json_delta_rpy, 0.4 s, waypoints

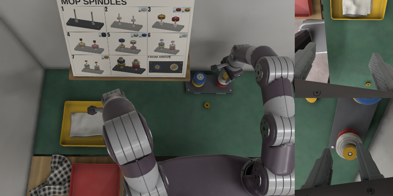R 522 -211 147, 0 -1 -100, 94 34 0, 42. L 307 266 309, -1 0 -100, 96 -27 -1, 93. Base. Camera 55 184 1287, 32 -2 -95, -8 -100 -1

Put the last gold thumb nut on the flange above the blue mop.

{"right": {"position": {"x": -34.6, "y": 27.6, "z": -2.4}, "rotation": {"roll": 0.4, "pitch": 0.2, "yaw": 26.2}}, "left": {"position": {"x": 0.1, "y": 0.0, "z": 0.0}}, "base": {"forward": 0.0, "left": -0.1, "turn_left": 0.0}}
